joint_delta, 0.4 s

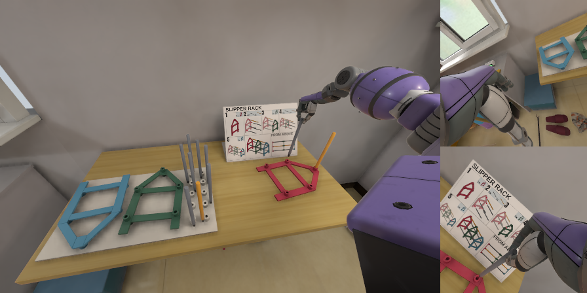R joints 77 86 -53 58 99 -54 -20, 445 -682 265, 4 -1 -100, 97 -23 4, 1, tips 15 35 124, 16 59 125, 7 45 62, -10 43 55. L joints -1 60 72 125 83 -105 7, 295 456 366, 0 0 -100, -100 0 0, 96, tips 15 12 123, 21 -106 124, 4 -106 125, -13 -107 122. Torso joints 470. Base. Head -34 38. Camera 139 -48 592, 65 -44 -62, -56 -83 0

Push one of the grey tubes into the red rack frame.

R480503490506516526499499t501510497i501490497m500500501r500500500 B500500500
